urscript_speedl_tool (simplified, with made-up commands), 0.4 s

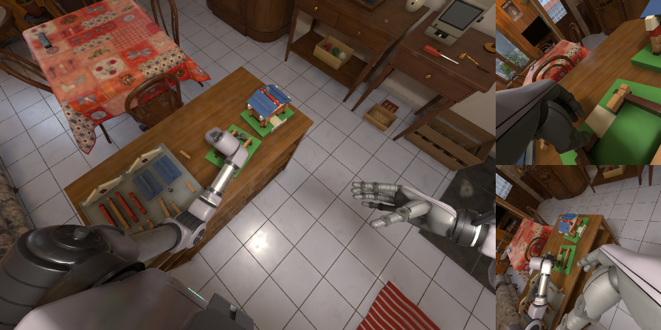R 270 410 65, -94 33 -3, 18 59 79, 96, tips 15 -12 123, 26 105 124, 5 106 125, -16 106 122, -40 102 103. L -133 753 409, -4 100 5, 57 6 -82, 24, tips 15 -27 124, 22 -66 126, 5 -66 126, -11 -40 66, -27 -38 59. Base. Head 30 69. Camera 837, 0 93 36, 100 0 0

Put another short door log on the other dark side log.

right: speedl(in_tool([0.000, 0.000, 0.000, 0.00, 0.00, 0.00]), a=5)
right: rq_move(0)
right: set_thumb([0.000, 0.000, 0.000])
right: set_index([0.000, 0.000, 0.000])
right: set_middle([0.000, 0.000, 0.000])
right: set_ring([0.000, 0.000, 0.000])
right: set_little([0.000, 0.000, 0.000])
left: speedl(in_tool([-0.216, 0.069, 0.003, 0.02, 0.10, 1.50]), a=5)
left: rq_move(190)
left: set_thumb([0.000, 0.000, 0.000])
left: set_index([0.000, 0.000, 0.000])
left: set_middle([0.000, 0.000, 0.000])
left: set_ring([0.000, 0.000, 0.000])
left: set_little([0.000, 0.000, 0.000])
set_base([0.000, 0.000, 0.000])
set_head([0.00, 0.00])
